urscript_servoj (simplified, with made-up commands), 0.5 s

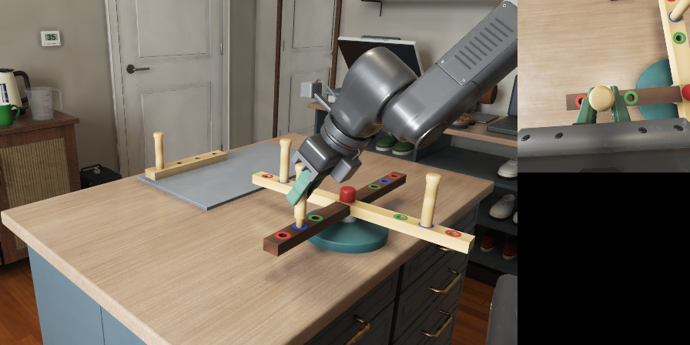R joints -27 17 121 -50 25 -98, 471 91 123, 52 -11 -85, -22 -98 0, 18. Torso joints 487. Base. Camera 205 718 397, 45 -83 -33, -87 -49 3
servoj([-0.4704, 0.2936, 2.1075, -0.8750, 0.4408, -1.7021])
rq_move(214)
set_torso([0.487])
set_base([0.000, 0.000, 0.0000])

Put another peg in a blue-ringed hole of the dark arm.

servoj([-0.4661, 0.3007, 2.1164, -0.8998, 0.4288, -1.6776])
rq_move(255)
